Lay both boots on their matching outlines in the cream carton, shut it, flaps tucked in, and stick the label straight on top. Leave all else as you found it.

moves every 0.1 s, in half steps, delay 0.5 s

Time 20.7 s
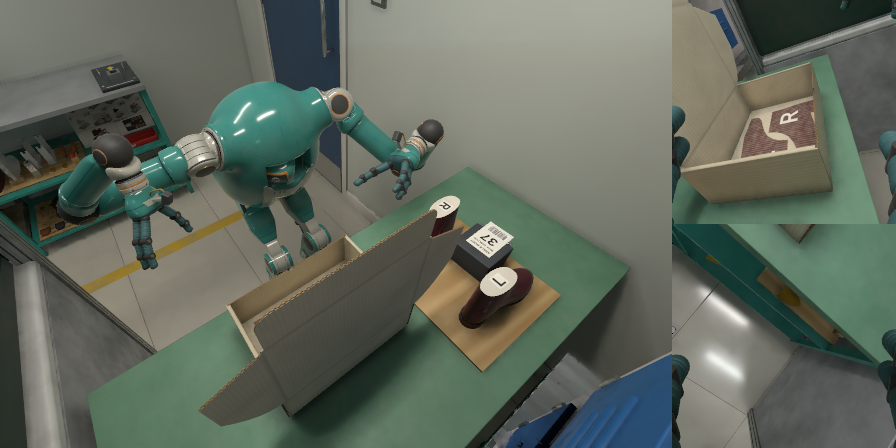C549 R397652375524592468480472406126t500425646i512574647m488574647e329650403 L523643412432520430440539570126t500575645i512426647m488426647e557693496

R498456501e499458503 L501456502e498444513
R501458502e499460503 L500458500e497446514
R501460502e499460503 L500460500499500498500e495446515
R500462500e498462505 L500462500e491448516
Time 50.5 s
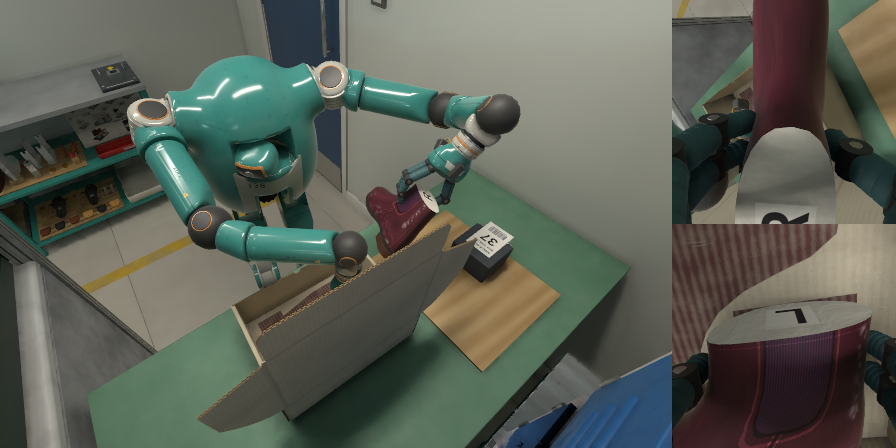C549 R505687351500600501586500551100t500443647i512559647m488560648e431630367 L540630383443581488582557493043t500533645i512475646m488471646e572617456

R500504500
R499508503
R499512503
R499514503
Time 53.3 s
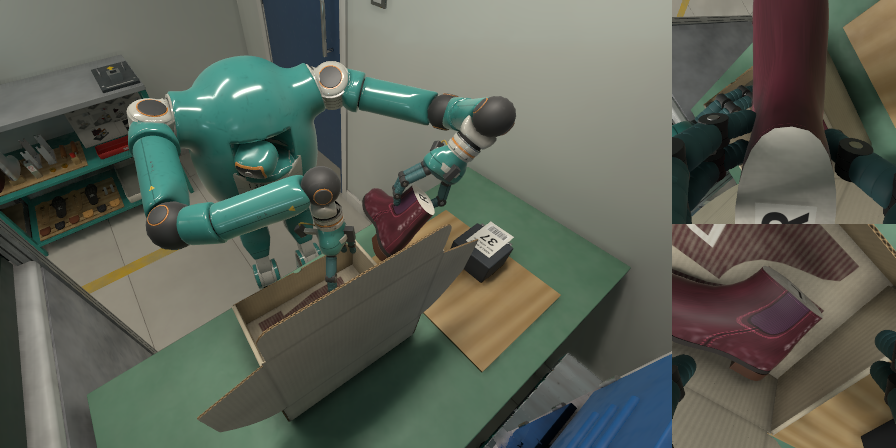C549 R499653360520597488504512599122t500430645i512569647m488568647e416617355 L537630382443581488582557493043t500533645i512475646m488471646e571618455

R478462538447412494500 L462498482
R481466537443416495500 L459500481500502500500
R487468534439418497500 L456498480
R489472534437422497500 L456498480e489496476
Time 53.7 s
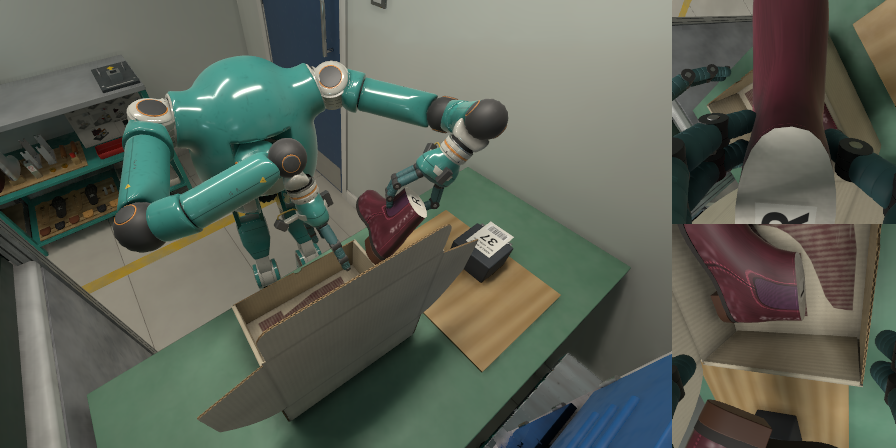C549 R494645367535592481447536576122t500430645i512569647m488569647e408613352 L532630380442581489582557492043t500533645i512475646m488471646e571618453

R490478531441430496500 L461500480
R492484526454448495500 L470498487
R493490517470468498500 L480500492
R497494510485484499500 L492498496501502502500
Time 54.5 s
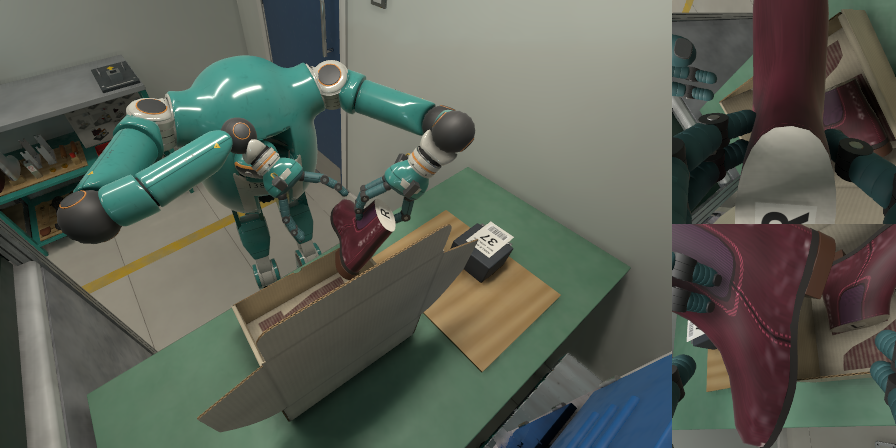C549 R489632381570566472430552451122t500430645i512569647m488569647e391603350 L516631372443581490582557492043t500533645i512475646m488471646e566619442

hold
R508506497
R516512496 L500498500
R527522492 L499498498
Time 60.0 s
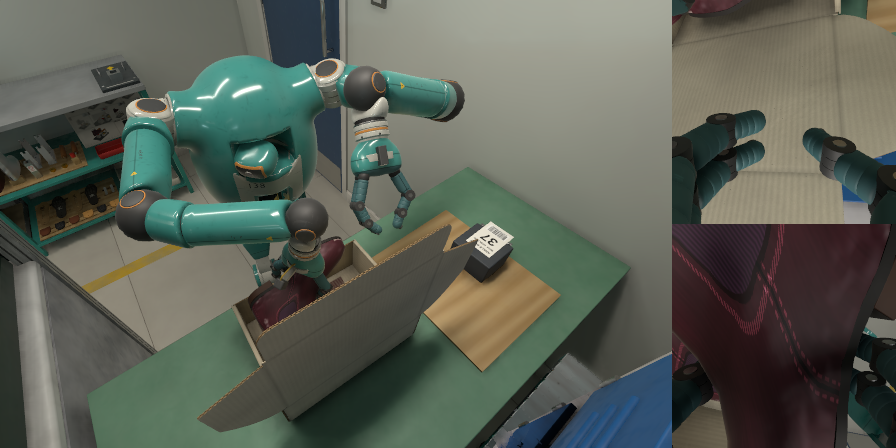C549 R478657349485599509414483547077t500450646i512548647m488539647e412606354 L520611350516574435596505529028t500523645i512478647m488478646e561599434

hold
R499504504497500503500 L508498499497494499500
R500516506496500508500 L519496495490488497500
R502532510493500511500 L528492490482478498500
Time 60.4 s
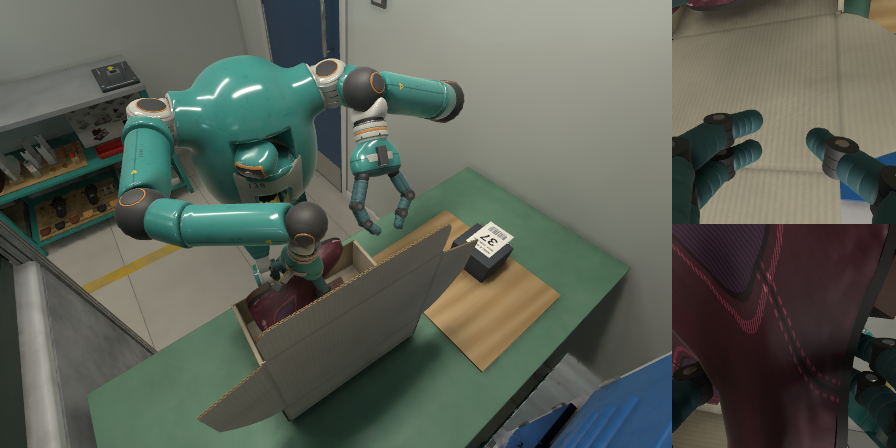C549 R478657349485599509414483547076t500450646i512548647m488539647e412606354 L520611350516574434596505529029t500524645i512478647m488477647e561599434

R502544512492502513500 L531488487477470502500
R500554513495500510500 L519482482476464511500
R497560510498500505500 L505480479473462520500
R496562506 L494480477474462529500
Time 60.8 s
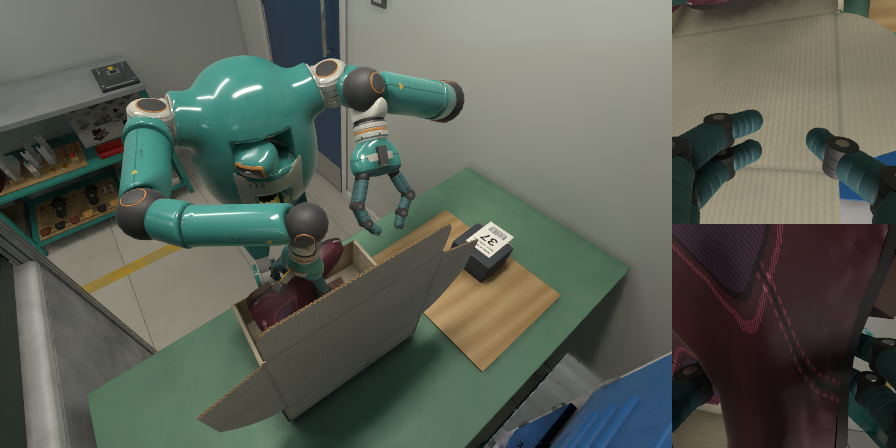C549 R478658349484598508414482548076t500450646i512548647m488539647e414606354 L521611350518573434595505532030t500524645i512478647m488477647e562599435

R496560506498500501500 L487480477476462532500
R498552505e501522502 L486478479479464537500
R499544504e501518502 L488476483481466543500e477500472
R499536503e501518502 L490476489485468548500
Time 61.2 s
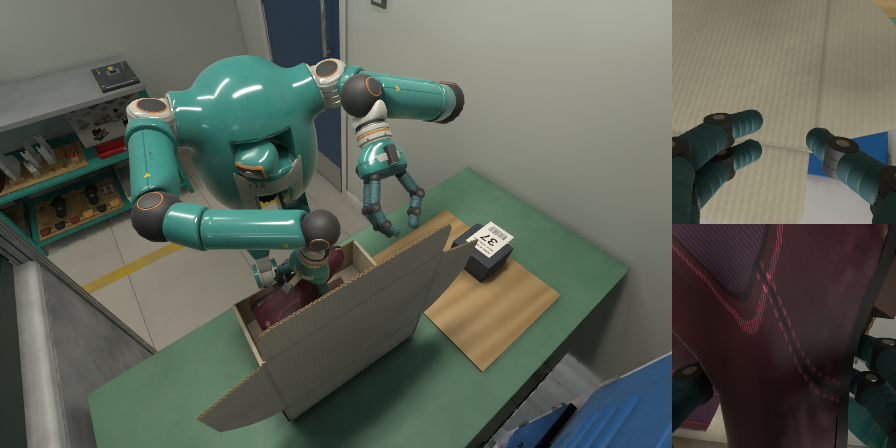C549 R478669351476597505416477548076t500450646i512548647m488539647e417612356 L527608346531563429584517551030t500524645i512478647m488477647e560600432

R497530503e499516503 L491476493488470549500
R499526503e499512503 L491480493491474546500
R499522503t500517500i500483499m500488499 L494482494493478539500
R499514503t500506500i500494500m500496500 L495490498496486525500
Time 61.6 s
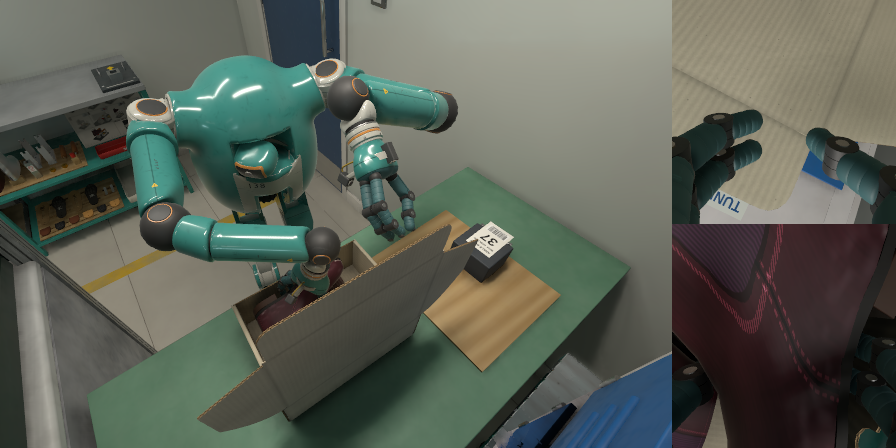C549 R477682352476597504416477549076t500450646i512548647m488539647e417618356 L524603341536559428559545567030t500524645i512478647m488477647e555602425

R500504500t500499500i500501500m500501500 L497494499498494511500
Rt500498500i500502500m500502500 L498498501498498505500
Rt500498500i500503500m500503500
Rt500497500i500504500m500504500
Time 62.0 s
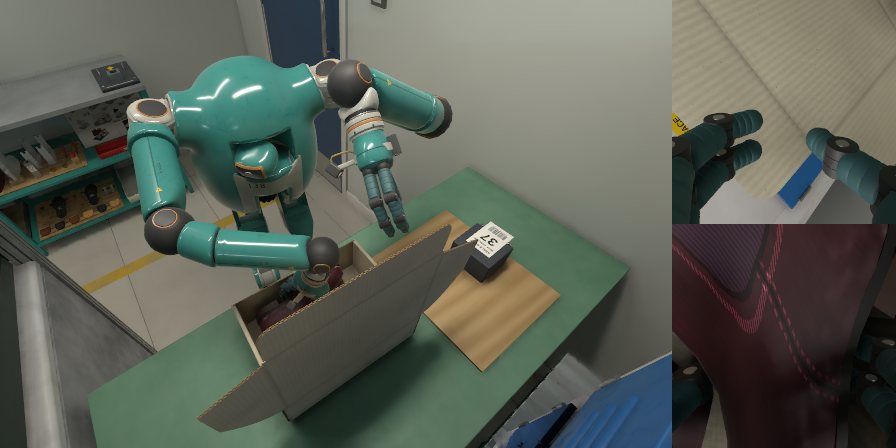C549 R477689353476597504416477549076t500450646i512548647m488539647e417622357 L522598340529565430524566571030t500524645i512478647m488477647e551602421

Rt500494500i500508500m500516500
Rm500518499 L500500500
Rt500495499i500503499m500519498
Ri500498499m500517497
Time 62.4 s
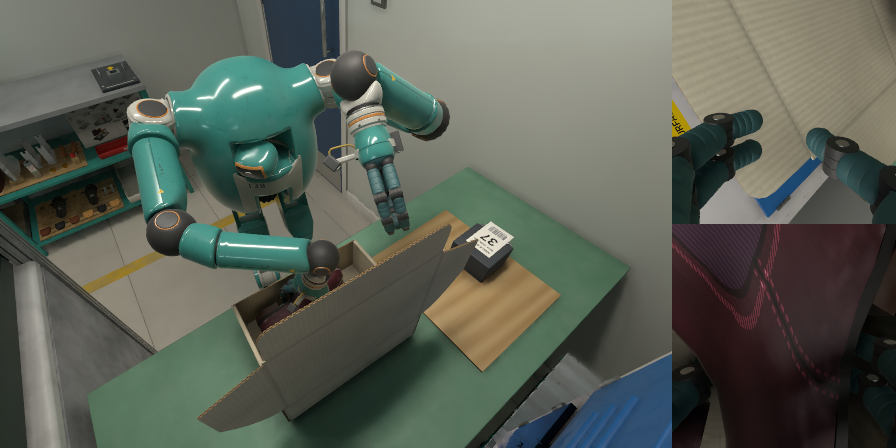C549 R477691353476597504416477549082t500447646i512550647m488541647e417622357 L521597339526567430514569571030t500524645i512478647m488477647e551602421

Rm500515497
Ri500497500m500514497
Rt500497499m500513497
Rt500494499i500499501m500515497
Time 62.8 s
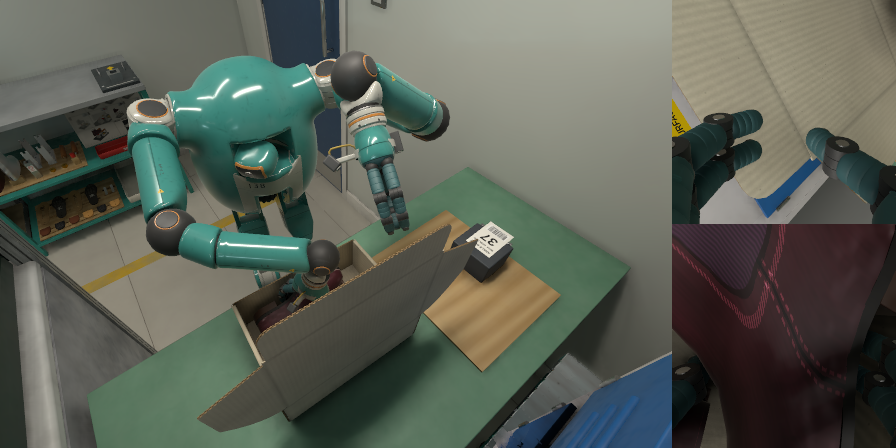C549 R477690353476597504416477549094t500443646i512558647m488550648e417622357 L521597339526567430514569571030t500524645i512478647m488477647e551602421

R499492503t500492499i500500501m500517496 L498494501499496503500
R499480503t500491499m500517496 L497488499497492510500
R499460503m500516496 L496478495492486520500e498482501
R501442502t500495499 L494470496489480527500e499474503
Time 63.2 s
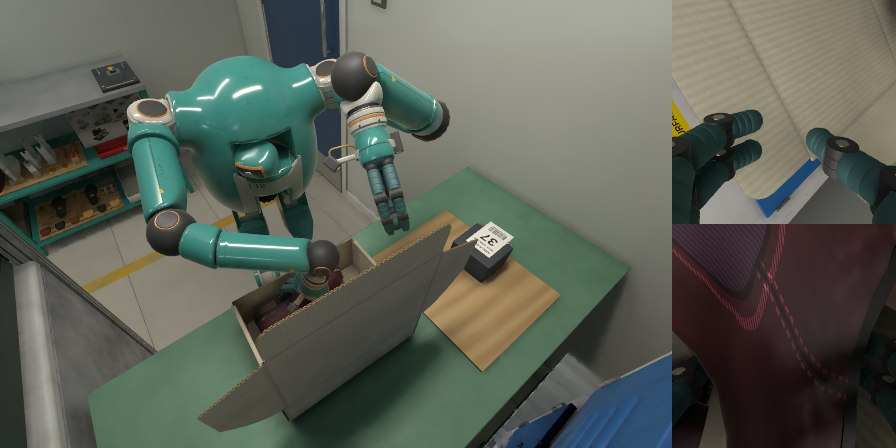C549 R477690353476597504416477549096t500443645i512557646m488554647e417622357 L521597339526567430514569571030t500524645i512478647m488477647e551602421

R502424499t500500501 L496464495489478534500e492480496
R502414499502500499500t500506501m500508498 L497466491489478540500e488492491
R505418496498496490500i500501500m500505499 L502468487492480543500
R505428492494490479500t500506501m500501500 L507468485494480547500
R508446487487490464500m500491502 L511470479497482550500
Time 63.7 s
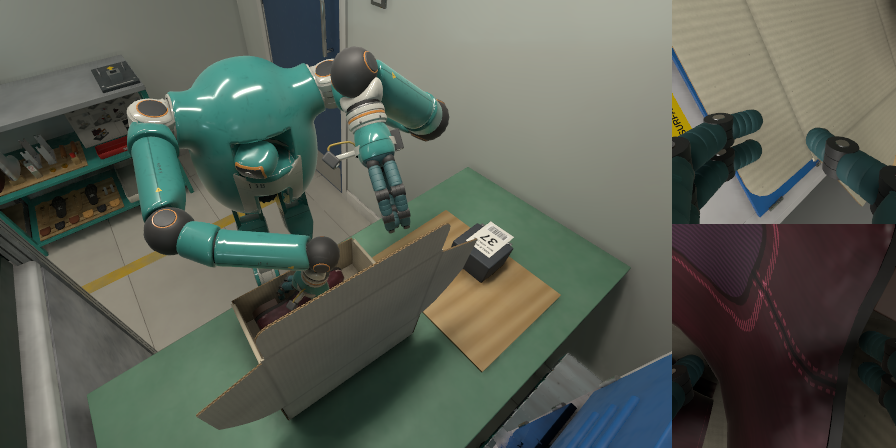C549 R477686353476597504416477549107t500435644i512558647m488560646e417620356 L521595339526567430505571570030t500524645i512478647m488477647e550601420

R508460480479494452500m500489502 L515472476501484549500
R506470470473510448500 L518476472505488549500
R505472462471526449500m500495501 L520478472508494550500
R504478464479532461500 L515482477506500540500
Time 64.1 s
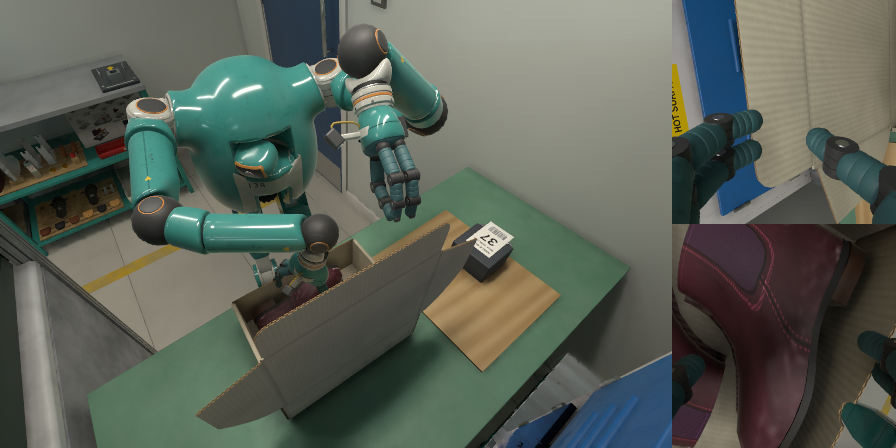C549 R478667352481598502414483547108t500439645i512558647m488570644e412609354 L521587336516569429468572562030t500524645i512478647m488477647e547598419

R501484474489528474500 L511488483503502526500
R500492487495518487500 L507494491501502515500
R501496496498506494500
L500500500
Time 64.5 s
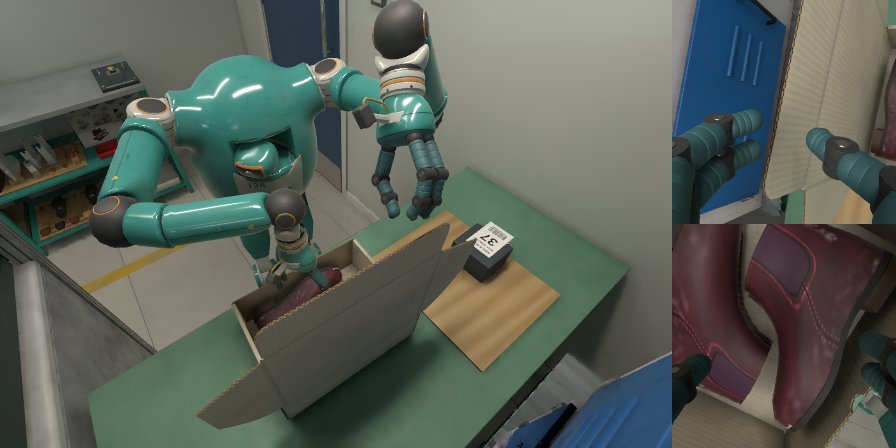C549 R480659347511599487413516547102t500441646i512558647m488560646e399608350 L523582332500572431441555558030t500524645i512478647m488477647e544596416

hold
hold
L502506499
L501512497502500499500
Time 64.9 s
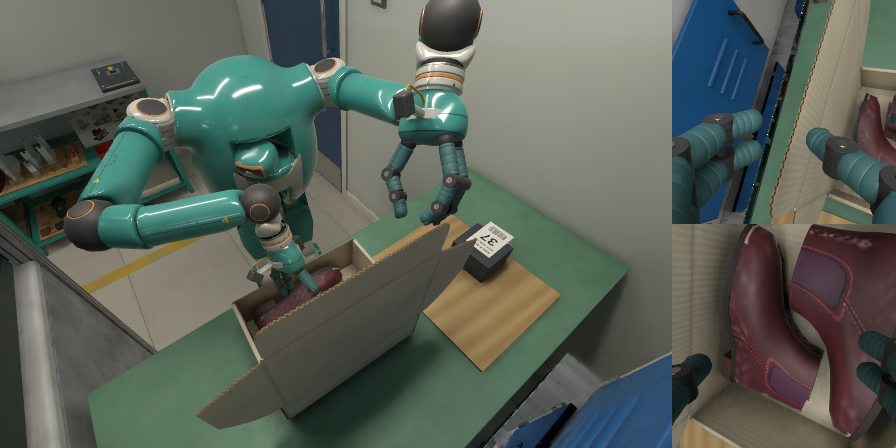C549 R481655341528592473430539560100t500441646i512558647m488558646e390609350 L525579328482573434430538561030t500524645i512478647m488477647e542593415

L502524493503500501500
L503536490t500498500i500503500m500503500
L504544492503500501500t500495500i500505500m500505500
L503546497i500505500
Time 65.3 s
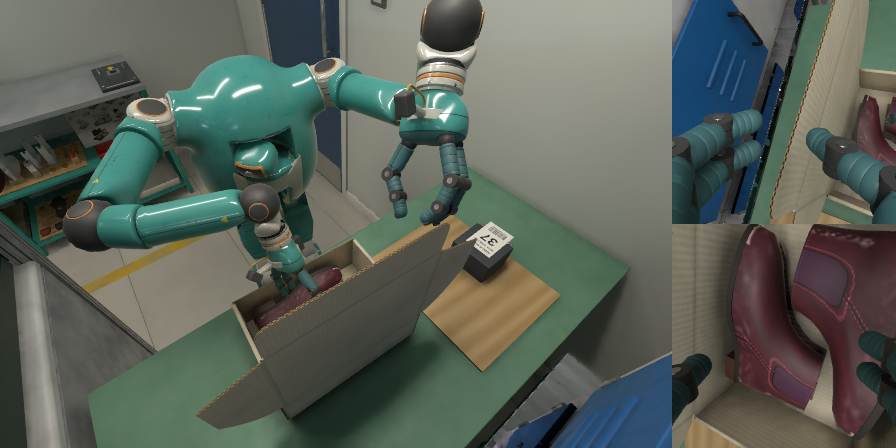C549 R481655341528592473430539560100t500441646i512558647m488558646e390609350 L525579328483573434430538561030t500524645i512478647m488477647e542593415

L500540500t500495500i500505500m500505500
L500530500t500495500i500505500m500505500
L500518500i500505500m500505500
Lt500496500i500506500m500505500
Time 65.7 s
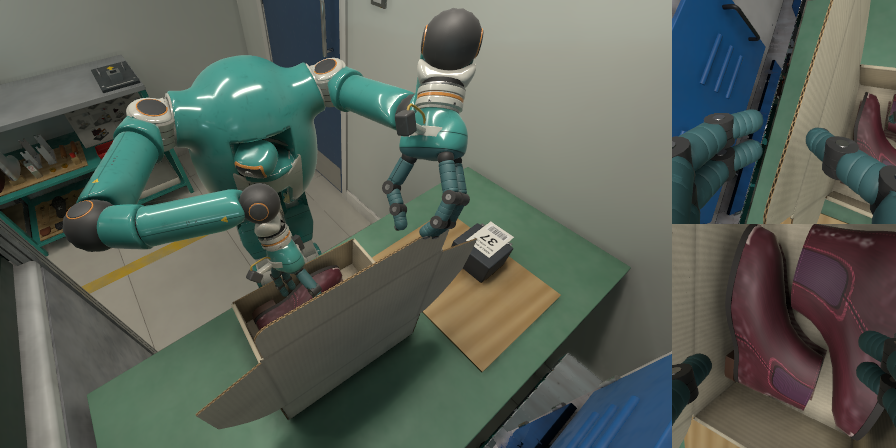C549 R481655341528592473430539560100t500441646i512558647m488558646e390609350 L526585326482574435430537561028t500523645i512478647m488478647e542596415

L500504500t500496500i500506500m500505500
Lt500496500i500506500m500505500
Lt500496500i500506500m500505500
R499500498500502500500t500501500i500499500m500497501 L499500503t500495500i500506500m500505500
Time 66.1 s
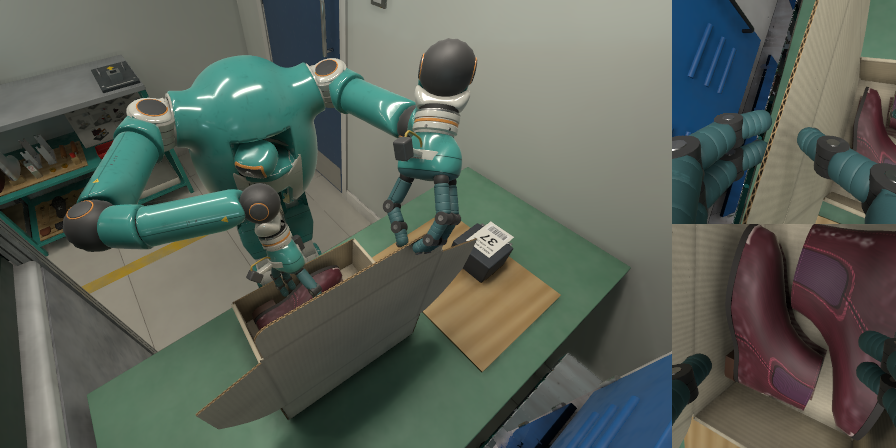C549 R481655341528592473430539560100t500441646i512558647m488558646e390609350 L526593326482574435430536561014t500516645i512485647m488485647e544603415

R497498492497506497500t500509500i500490500m500488501 L495502508494504496500m500505500
R495496487495508491500t500510499i500489499m500488500 L492502513486506490500t500497499i500504498m500503499
R493494481493514488500t500510500i500489500m500489500 L489506521480508486500t500489494i500511494m500509495
R493492475492520484500t500507500i500489500m500489500 L484508527474508482500t500480489i500518490m500516492
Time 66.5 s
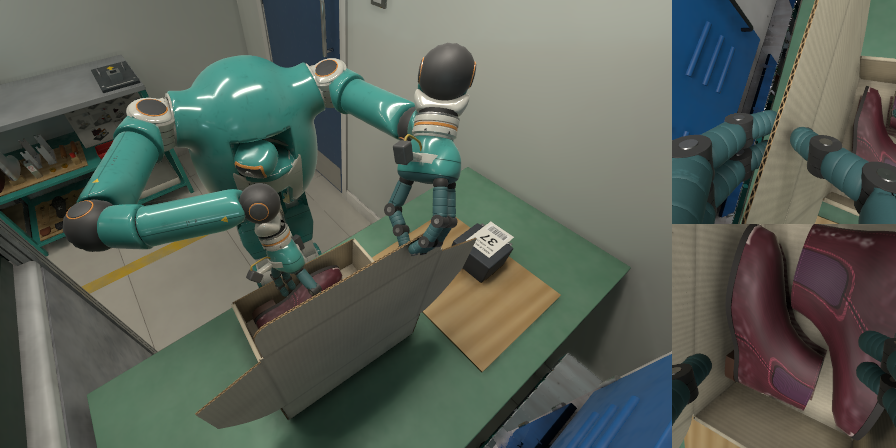C549 R481655341528592473430539560100t500441646i512558647m488558646e390609350 L526594326482574435430536561004t500512645i512491647m488490647e544604416

R492490471494526483500t500505500i500488500m500488500 L481512530473510478500t500477486i500521488m500517490
R489490470496530482500t500505500i500488500m500488500 L484514531472510476500t500478487i500522488m500517491
R487490471496532484500t500507500i500488500m500488500 L485518529471510474500t500479488i500523488
R487490471498532484500t500508500i500488500m500488500 L486524526471510474500m500516492
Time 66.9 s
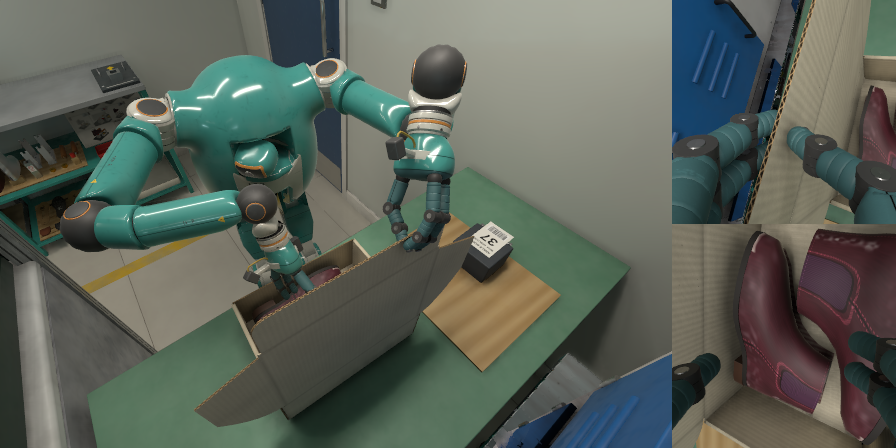C549 R480655339530590469434543562083t500449646i512549647m488548647e389609350 L524594328483570431434544561001t500510646i512492648m488492647e546607417

R487488471502534482500t500511500i500488500m500489500 L489532523473510472500t500480489i500525487e527548545
R485490469505536483500t500512500i500495500m500494500e487498498 L490538520473510467500
R483490470505536485500t500512500i500495500m500495500 L493546517474508465500t500482490i500528485
R483488470507534485500t500503500 L498552511474506463500t500481489i500525487m500518491
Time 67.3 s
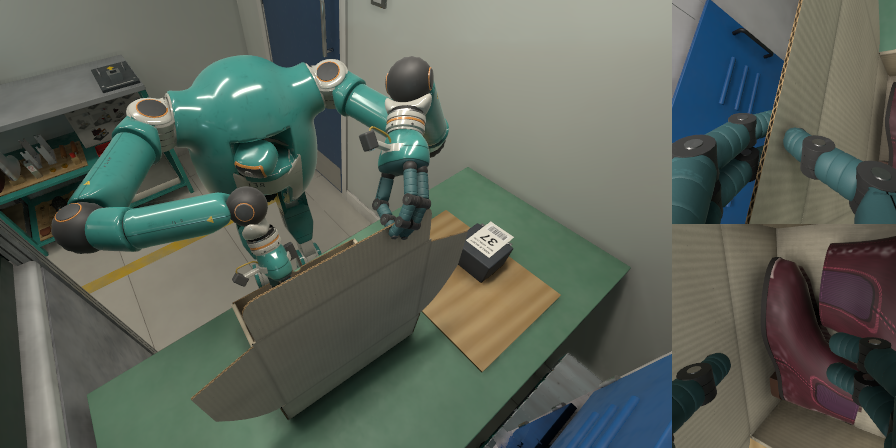C549 R477652332534584458457553573062t500456646i512535647m488534647e383610350 L520596335489554417449569552000t500508644i512491647m488494645e554620425

R483486470507534483500t500508498i500490498m500491498 L501556508473504461500
R481488471507536485500t500505500i500498500m500499500 L504558505475504460500
R479486471507536485500t500509498i500495498m500494498 L504554501473502461500
R479484471507534485500t500502501i500503501m500503501 L506548498474498463500i500523489
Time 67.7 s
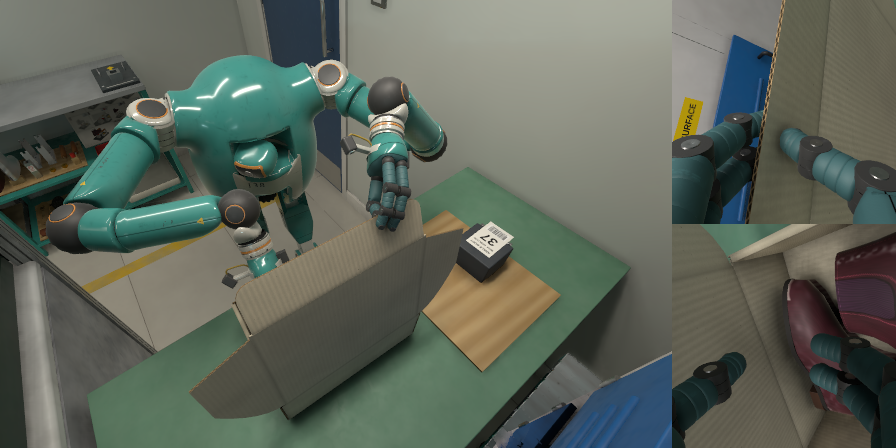C549 R474650326532582452485555582040t500469646i512526647m488525647e381611350 L516599340492535407470588536000t500504642i512488649m488493646e559630434

R477488472507532485500 L508548497474496463500
R477488472507532485500i500503501m500504501 L510548492473496461500
R477488472508534487500 L512548487471492462500
R478486474508534487500 L515544484472490463500i500522490
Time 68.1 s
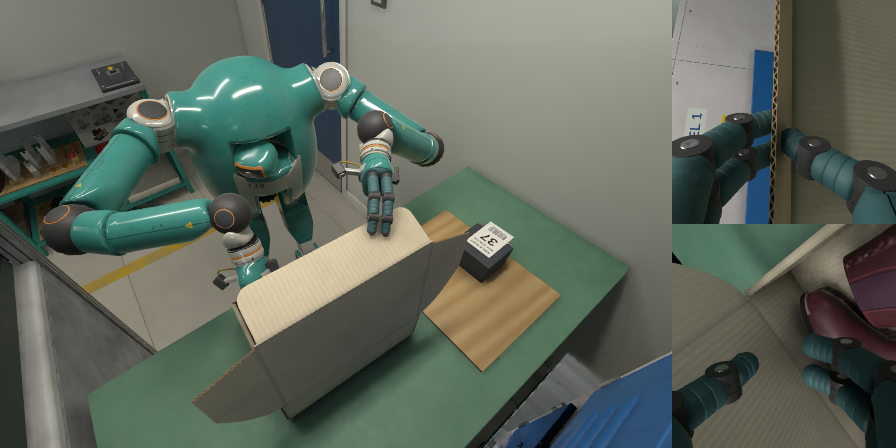C549 R470648320529581449510550586028t500475645i512520646m488520646e379611350 L515607342495518402494598518000t500505643i512490647m488492646e560638442

R473488473507534485500 L515542484476490468500
R473488473507534485500 L514536486482492475500t500480487
R473488473507534485500 L511528490489494483500
R472488476508532487500 L510518492494494489500
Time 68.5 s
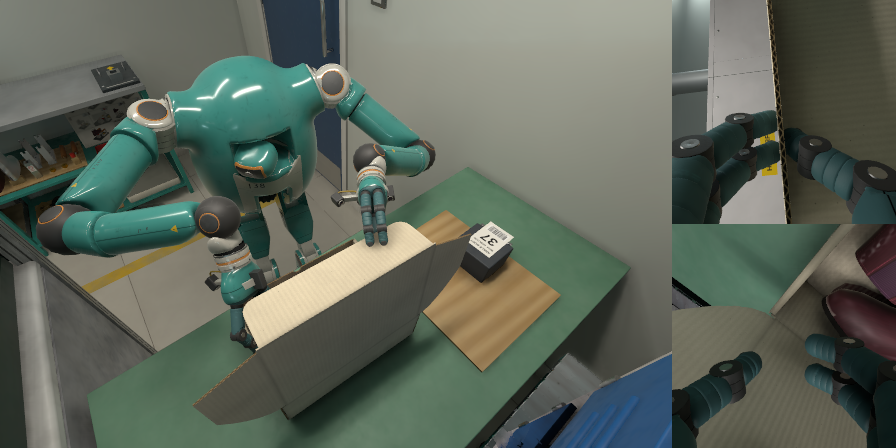C549 R464644313525581447540541582030t500476646i512523647m488523647e376611350 L516615341500492400524597493000t500506643i512490647m488493646e557654452

R472488476510532486500 L507510495502496499500
R471488474509534484500 L504500501509500507500t500479486i500521491m500518491
R470488477509536484500 L501486508518502519500
R470488477509536484500 L497476514527504527500t500481489i500518493m500515493e541440483
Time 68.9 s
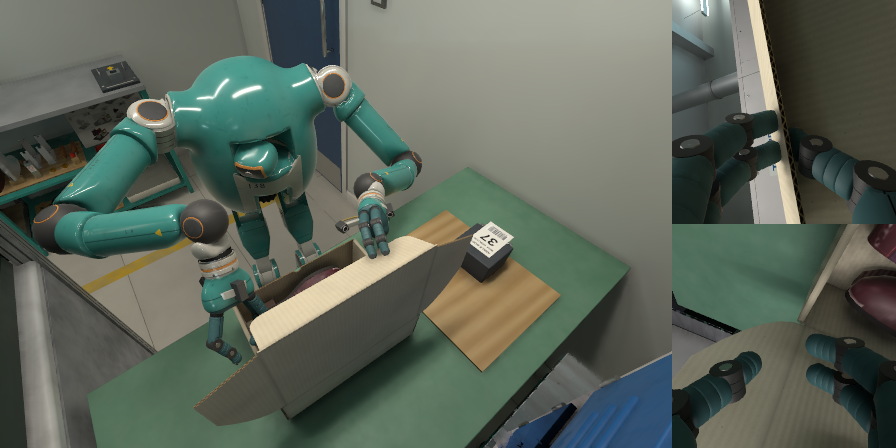C549 R458641308521582446564530571030t500476646i512523647m488523647e374612350 L517620339501476403542588479000t500507644i512490647m488493646e550664455

R470484477508534482500 L497468514530504530500t500492496i500508497m500507497e543428478
R469484479510534481500 L498464511531504531500t500501500i500499500m500499500
R472486480511534483500 L499464509528504530500t500502500i500498500m500498500
R474486482511532483500 L500464506525502527500t500503500i500497500m500497500
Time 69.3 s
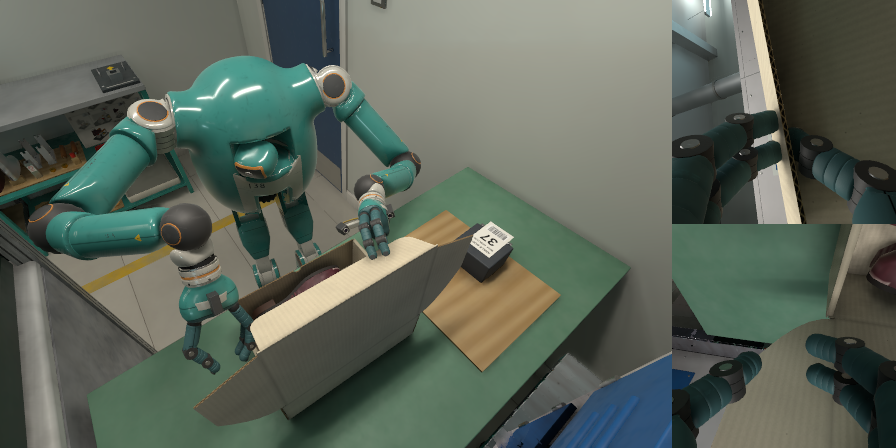C549 R451639302517584448583517554030t500476646i512523647m488523647e372611351 L517618339501480402537591482000t500507644i512490647m488493646e552661454

R483488487508526487500 L501470504518502521500t500504500i500497499m500496499
R487494492505518492500 L500480500512502515500t500512501i500491499m500489500
R494498496 L500490500t500513501i500488498m500487500
Lt500511501i500491499
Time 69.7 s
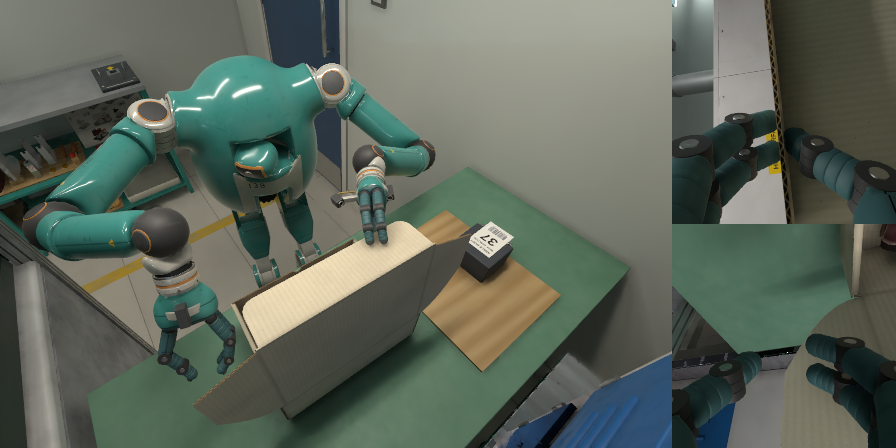C549 R444635298515586451595501531030t500476646i512523647m488523647e369611351 L515611342499501400516599501001t500508644i512488648m488491647e560647449

R500500500500500500500 Li500496499
Lt500503500
Lt500502500i500501500
hold
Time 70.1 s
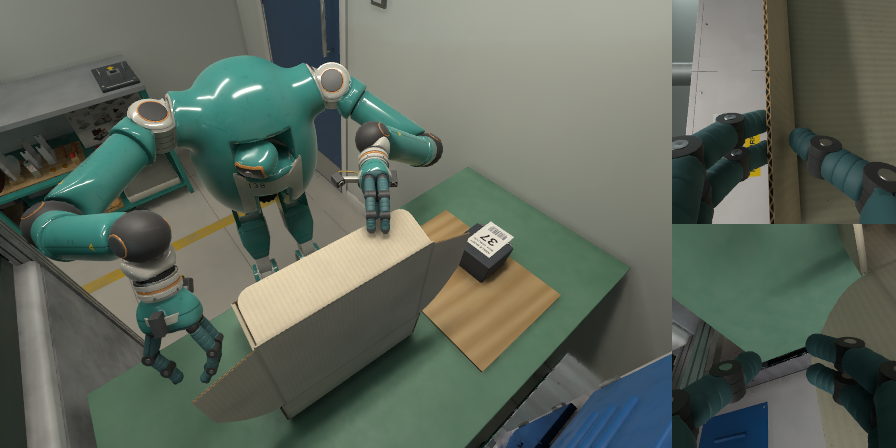C549 R442633296515587453598493517030t500476646i512523647m488523647e369610351 L515607343497511401504599511014t500515645i512482647m488486646e561642446

R497500499501504497500 L498500501501500502500
R492496496502510495500 L497498503503500503500
R485492493505518492500 L495494510503500503500
R479488489508524487500 L491490516504500505500
R476486485511528483500 L485484524505500507500
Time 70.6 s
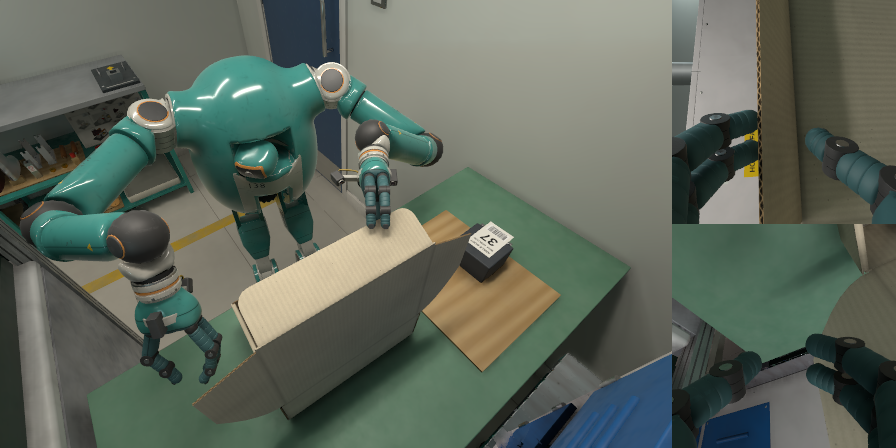C549 R441633296515587453598493517030t500476646i512523647m488523647e369610351 L515606343497511401504599511030t500524645i512476646m488477646e561641446

R475486484512532481500 L482480532505498507500
R478484480511532479500 L495480540507488512500
R484486478511532477500e494492502 L514484546508476523500
R489486474510532475500 L544490550513464536500
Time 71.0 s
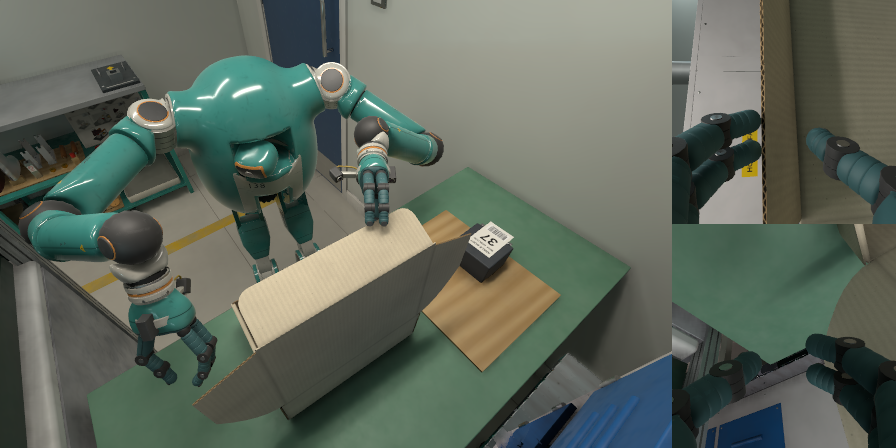C549 R439631294515588454599486505030t500476646i512523647m488523647e368610352 L514605345497513401502599513030t500524645i512477646m488477646e561640445

R492484473511534473500 L571498549518454549500
R495486474513534470500 L589508540524454559500e501488491
R497486474514534467500 L597516527528464566500e511486507
R501486472517536464500 L601524514529480568500e522490532
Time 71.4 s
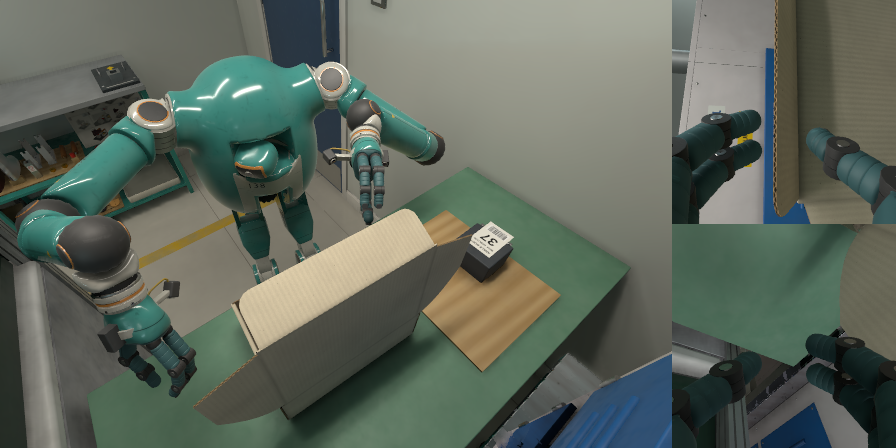C549 R434629291518589459595473483030t500476646i512523647m488523647e367610352 L513602352501517401493598517030t500524645i512477646m488477646e561638443

R508486474519536459500 L604530505526494567500e519506542
R517484477520532456500 L605534496514508561500e507534544
R522486477524530455500 L603538490499518556500e496554542
R523490481526528454500 L597546486485520546500e486566537
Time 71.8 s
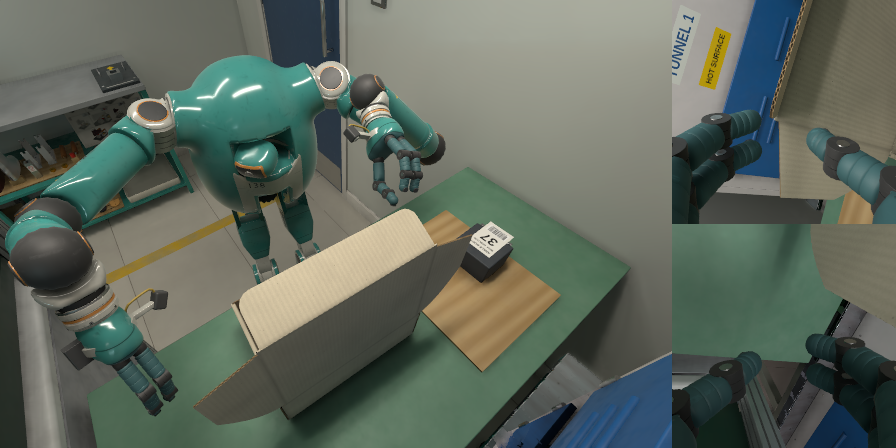C549 R433625285527588462579457457030t500476646i512523647m488523647e367609352 L529602362521536409451584522030t500524645i512477646m488477646e560636441

R523488487526522454500 L587548481474518535500e476568528
R518492491521514463500 L567544484475512524500
R513494495513508476500 L543532489481506513500
R506498498507504489500 L521518493489502506500
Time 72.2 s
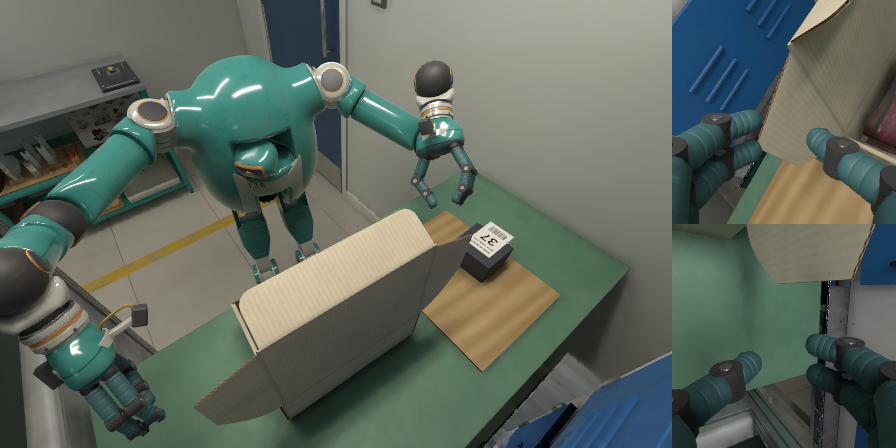C549 R435621280545583467550446433030t500476646i512523647m488523647e369610351 L551609362499555417419548533030t500524645i512477646m488477646e564638448

R502500499503502497500
R500500500 L500500500
hold
R500500500
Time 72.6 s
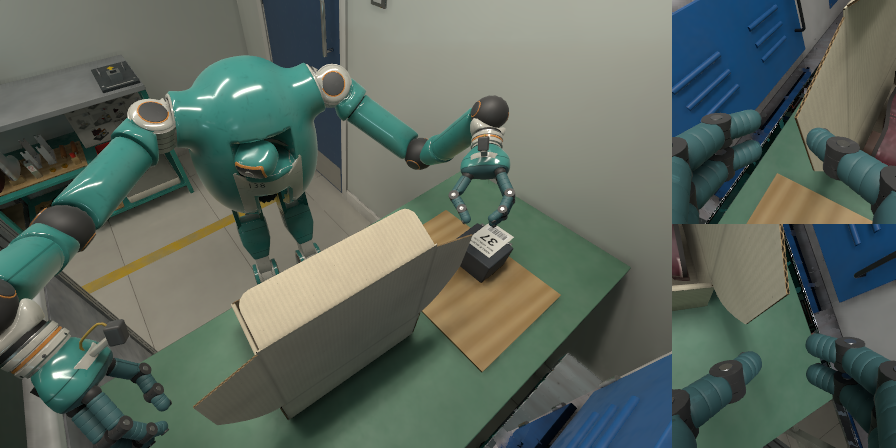C549 R440618277565571473522449417030t500476646i512523647m488523647e372613351 L568618358475537410413532537030t500524645i512477646m488477646e559653455

R507500502 L495502498
R517500505 L489504493500498500500
R531502510503502501500 L478508487501498502500
R543504512t500503500i500497500m500497500 L469512479503498501500t500498500i500502500m500502500
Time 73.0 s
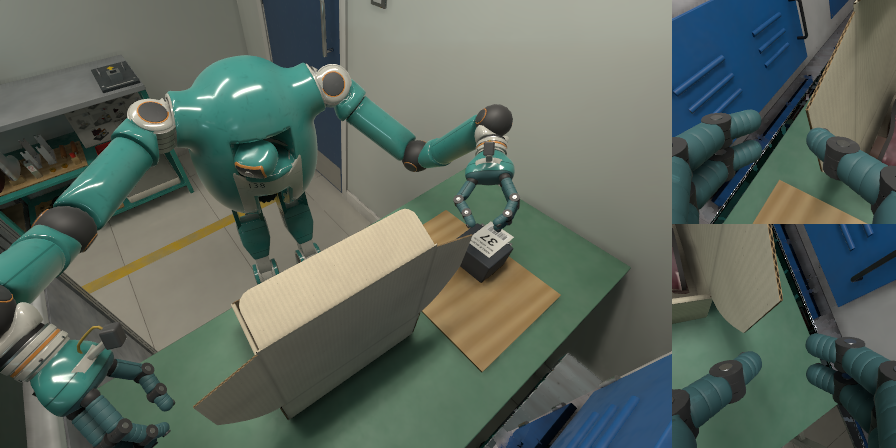C549 R441618277566570474520449416030t500476646i512523647m488523647e372614351 L568619358475535410413532537030t500524645i512477646m488477646e558654455

R546510515t500506500i500495500m500494500 L466516476503498501500t500496500i500504500m500505500
R543514519500502500500i500495500 L463518475i500504500
R534516517t500506500i500495500m500494500 L469516479t500496500i500504500m500504500
R524512515t500506500i500495500m500494500 L477512485t500496500i500504500m500505500
R514506510t500506500i500495500m500494500 L487506492t500496500i500504500
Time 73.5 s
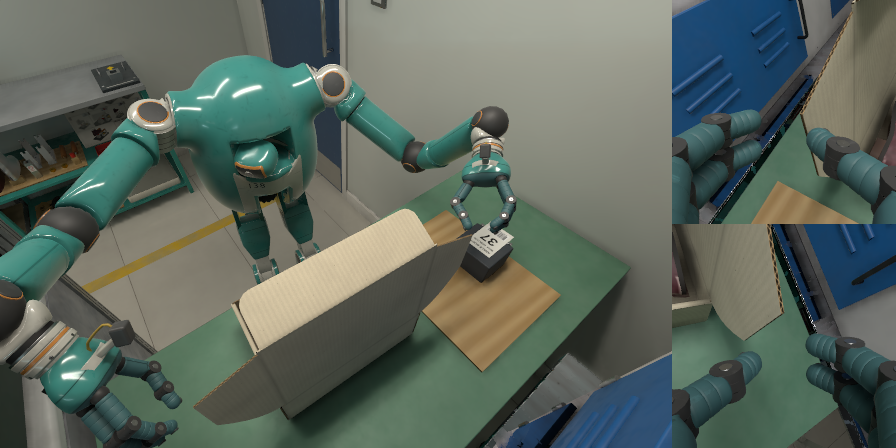C549 R446619279565571474520451415030t500476646i512523647m488523647e375614351 L565621356476536410412531536030t500524645i512477646m488477646e557655454

R508504504t500506500i500495500m500494500 L494504496t500496500i500504500m500505500
Rt500506500i500495500m500494500 Lt500496500i500504500m500505500
Rt500506500i500495500m500494500 Lt500496500i500504500m500505500
Rt500501500i500495500m500494500 L498500501500498500500t500496500i500504500m500505500
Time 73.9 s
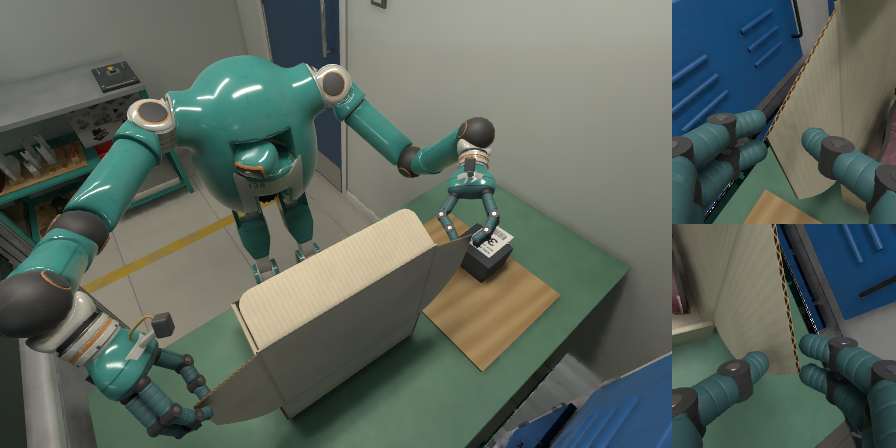C549 R454621282565571474519451415017t500483646i512517647m488517647e377617351 L558624351476536410412531536021t500520645i512481646m488482646e554658452

R499500503503502501500i500495500m500499499 L496500501501496502500t500496500i500504500m500500499
R497498510508512504500t500502499i500499500m500497499 L492500507501490504500t500496500i500505500m500499499
R494498519513522506500t500509496i500497498m500493497 L486500514502482506500t500496500i500505500m500499500
R492498531520532508500t500515493i500493496m500488495 L475500520505472507500t500498500i500502500
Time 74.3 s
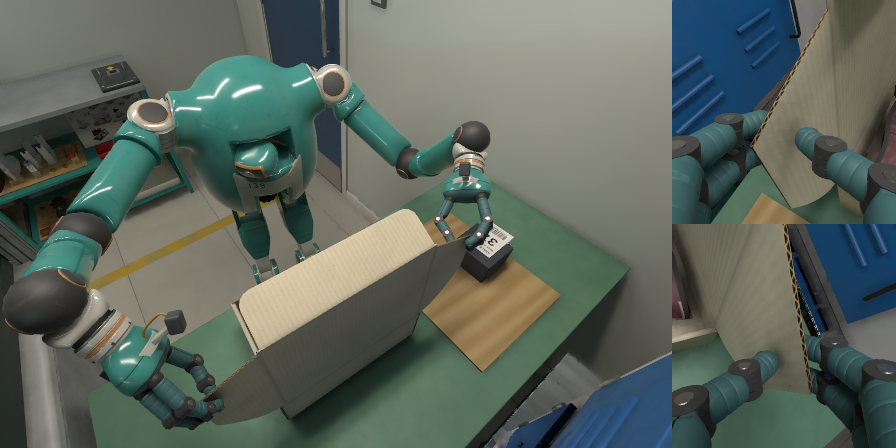C549 R455622283565571474519451415006t500489646i512512647m488511647e377617351 L557625350476536410412531536013t500516645i512485646m488486647e553658451

R491498539526540508500t500518491i500488494m500484493 L466500525505466509500t500497498i500503498m500505498
R494496543530542506500t500516492i500490495m500483492 L460500525503462509500t500492496i500508496m500512496
R499494545530542502500i500491496m500482492e499488498 L457502522502460510500t500487493i500512494m500516493
R504494547531542497500i500492497 L453500517502462510500t500489495i500511495m500516493
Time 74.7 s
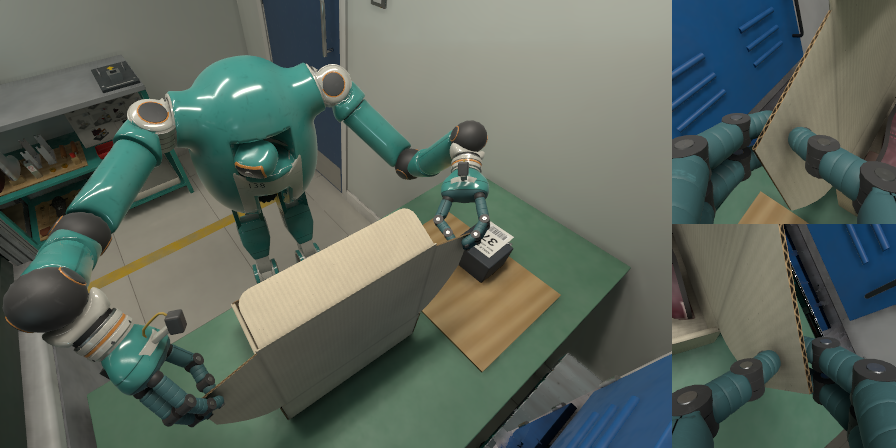C549 R455622284563573473517453413003t500489646i512508647m488510648e377617351 L556625351479537409410529532006t500511645i512489647m488488646e553659452

R509496548530544494500t500515493 L449500512500462511500i500512495m500516493
R512496545528544490500 L450500508498462511500
R516500543529542487500 L450504503498462511500m500513495
R519500542530542483500 L449502499496460512500m500511496
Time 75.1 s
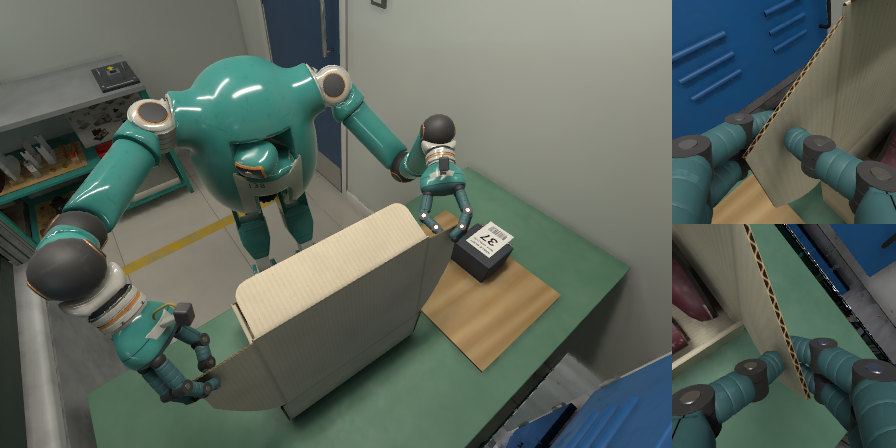C549 R452623292550582473491474404000t500492645i512506645m488511648e376615350 L549625356503539408403522506001t500507643i512491646m488487647e548664452

R521500541527542480500 L450502497493460511500
R521504541525542474500 L449504493493462511500
R523506539521542471500m500486494 L450506491491462510500
R518510538516536473500 L453510494490466508500
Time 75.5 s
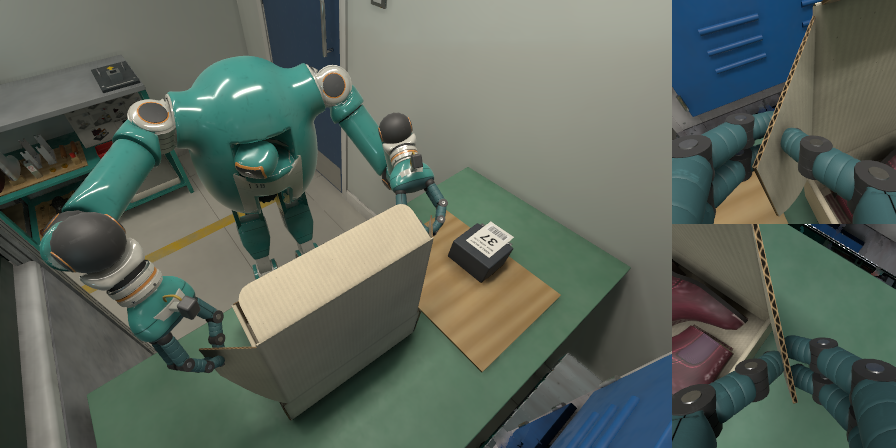C549 R453623300545586476463493407000t500493645i512506646m488509647e376616350 L541626359523540411403516482000t500506643i512491646m488490645e542667446

R512516538509530473500 L456516501489472504500e447512483
R499522539500520477500 L461524514487482500500e446532509
R486530539493510481500 L463532528486492497500e449550535
R480534539488502485500e443548529 L470538534487498494500e456558554
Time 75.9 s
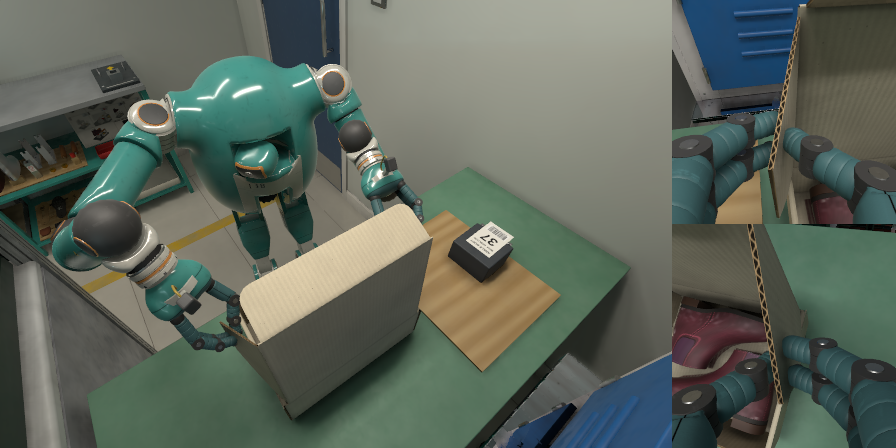C549 R458624310552583478435521427000t500492646i512506646m488508647e375624352 L531626359547539421413505450000t500507644i512492646m488491645e528667433

R478538538485498488500 L474542533489500493500e459556570
R476540534485496488500 L476544534488504491500e465554581
R476544534485494488500t500517491i500493497 L478548533490506491500e483548589
R476546532486494490500 L481550530490506491500e502536589
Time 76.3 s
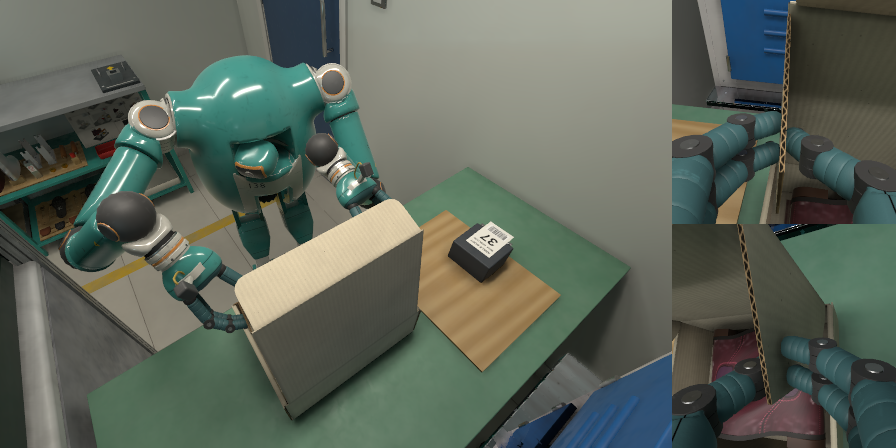C549 R459628318561574471428536441000t500491646i512505645m488508646e367635356 L523629361560532427424496435000t500507644i512492646m488492645e517673435

R479548529484494491500 L484550527490506489500e515526588
R480552528485494493500 L485554524490506489500e519520589
R480554526485494493500 L487556522490506489500e522512585
R481554524485492493500 L490556519490506489500e523506581
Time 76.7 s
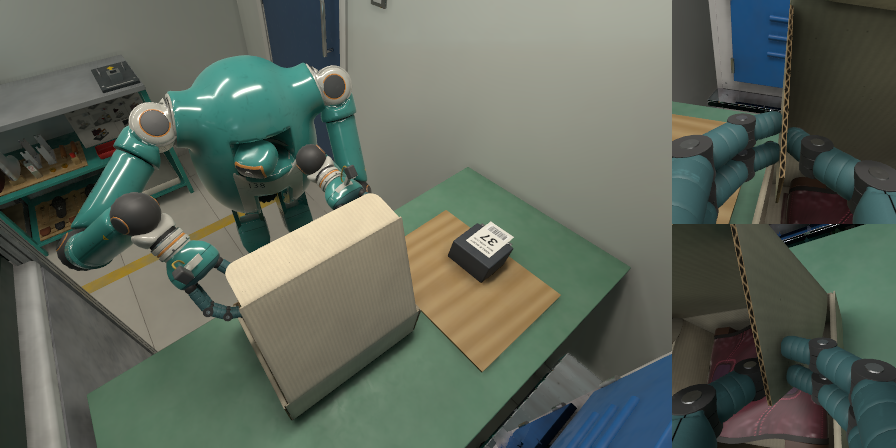C549 R454635325567565464431536438000t500491646i512505645m488508647e358642362 L518636367561523424424493436000t500507644i512492645m488492646e512682446

R482558521485492493500 L492560518491506488500e523500575
R483558519483492495500 L493560515493506488500e525496568
R486554516484492497500t500515492i500495498m500488494 L496556512493506488500t500491495i500508497m500508496e525492557
R489544510487492500500t500506497i500498499m500495498 L499546509496508489500t500496498i500503499m500503498
